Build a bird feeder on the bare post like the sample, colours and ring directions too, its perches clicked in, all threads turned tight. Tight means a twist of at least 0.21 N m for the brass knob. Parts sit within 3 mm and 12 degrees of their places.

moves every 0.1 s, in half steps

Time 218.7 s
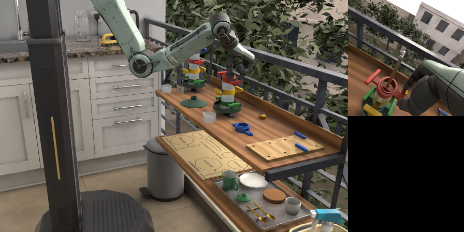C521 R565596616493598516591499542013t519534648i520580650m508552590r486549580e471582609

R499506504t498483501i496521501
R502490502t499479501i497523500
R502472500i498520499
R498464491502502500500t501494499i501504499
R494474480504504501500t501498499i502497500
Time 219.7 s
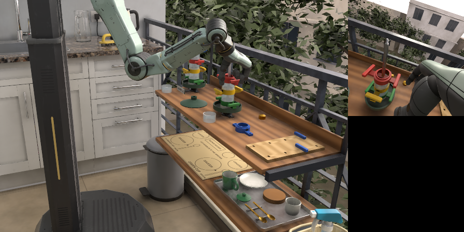C521 R558599603490594531595500531044t520513649i519600650m508552590r486549580e467583603

R447580470521518507500
R443584478522516505500
R445582482520514504500
R452574484516514503500
R462562486514512503500
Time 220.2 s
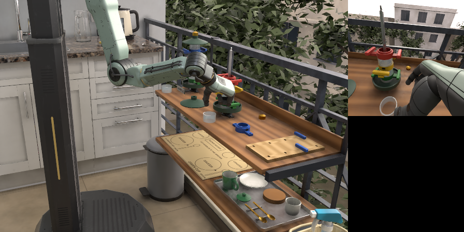C521 R544620598492586550599500516044t520513649i519599650m508552590r486549580e449589605

R472546490510508502500
R481532494506506501500
R488518497504502501500
hold
hold
hold
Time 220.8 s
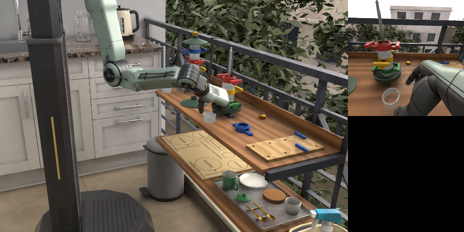C521 R540626597493584554599500513044t520513649i519599650m508552590r486549580e444591607

R499504514
R498508530
R495512542
R493514543
R495516534
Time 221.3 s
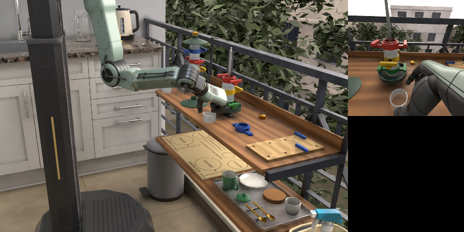C521 R539628605493584554599500513044t520513649i519599650m508552590r486549580e441592611

R497518524
R499526512
R500530502
R500528500
R500520500
